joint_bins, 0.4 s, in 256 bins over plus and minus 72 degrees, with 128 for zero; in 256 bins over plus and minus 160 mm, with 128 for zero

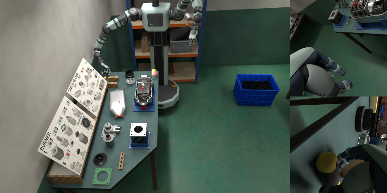R joints 71 59 18 51 -53 -33 -134, 445 -481 803, 59 -7 -80, 2 100 -8, 47, tips 13 10 105, 20 69 106, 5 69 106, -8 34 56. L joints 170 20 -24 121 -13 -16 -42, 454 329 1151, -1 1 -100, -95 30 1, 5, tips 13 -26 104, 13 -52 106, 5 -36 63, -9 -34 56. Torso joints 822. Base. Camera 2060 245 2060, -72 -15 -68, -14 99 -7

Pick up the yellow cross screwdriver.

127 128 129 127 128 128 128 131 128 130 129 128 125 128 128 125 128 128 128 128 128 128 128 128 128 128 128 17 128 128 128 128 128 128 128 128 128 128 128 128 128 128 128 128
